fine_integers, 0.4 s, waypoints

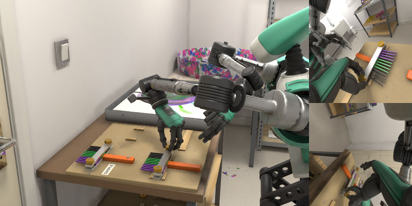R 359 215 129, 69 -2 -72, 2 100 -2, 96, tips 15 -12 123, 23 106 124, 6 106 125, -10 40 66, -21 39 59. L 488 198 50, 0 1 -100, 86 -51 0, 17, tips 15 -30 124, 24 -60 125, 6 -63 125, -10 -43 56, -22 -42 51. Base. Camera 243 1273 577, 25 -91 -32, -96 -26 0
35891,21490,12858,121,23754,-293,9600,1509,-1227,12300,2322,10558,12427,611,10632,12533,-1013,4009,6580,-2136,3908,5942,48752,19751,4999,-27215,-15552,-56,1663,1498,-2969,12392,2361,-5988,12460,620,-6275,12511,-1027,-4298,5568,-2185,-4184,5077,0,0,0

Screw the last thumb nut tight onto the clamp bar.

35315,22010,12606,21,23861,21,9600,1492,-1200,12307,2312,10564,12424,616,10633,12533,-1024,4022,6567,-2109,3904,5930,48693,19760,5040,-27229,-15578,-38,265,1606,-4596,11890,2244,-5396,12314,609,-5621,12262,-973,-4159,5721,-2090,-4051,5206,-9,28,2
